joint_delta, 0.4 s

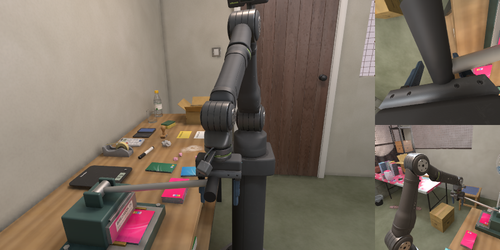R joints 11 32 86 0 60 -11, 551 -101 955, 3 -1 -100, 0 -100 1, 74. Camera 1073 -52 1333, -93 -22 -31, -21 98 -6

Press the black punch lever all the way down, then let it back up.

R504494490507522493500
